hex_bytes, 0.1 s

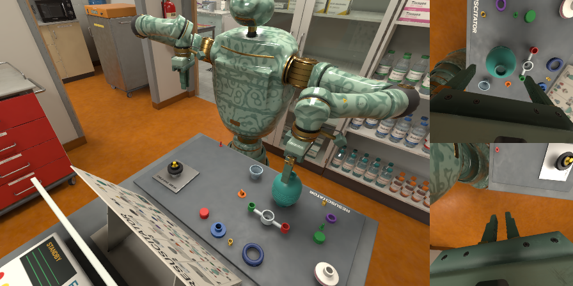R -118 355 862, 0 100 0, -33 0 -94, 18. L 244 448 468, 0 100 0, -63 1 -78, 105. Base. Camera 625, 1 61 79, 100 -2 0

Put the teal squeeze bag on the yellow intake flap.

800800800800800800D597FB7FD8308008008000AC800800800
